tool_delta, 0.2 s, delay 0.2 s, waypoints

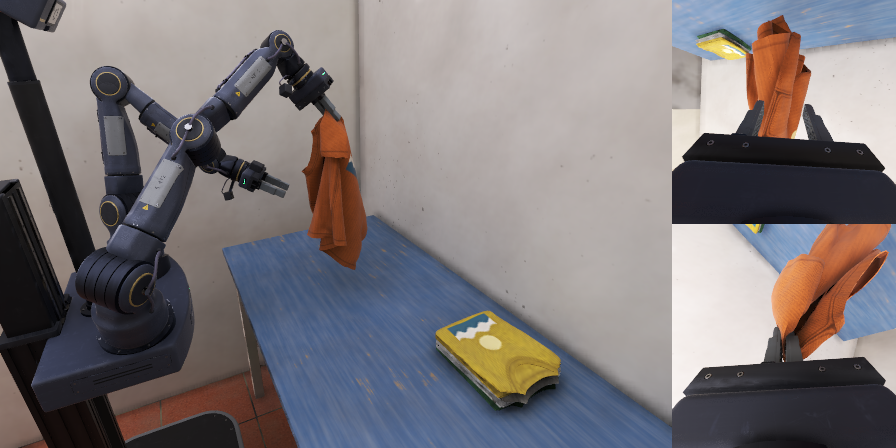R -11 179 1086, 61 79 9, -75 53 39, 4. L -174 389 1111, 90 44 -5, 5 0 100, 55. Base. Camera 731, -2 42 91, 100 4 0

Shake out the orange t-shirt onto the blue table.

R500500500500499500502 L500500500 B500500500
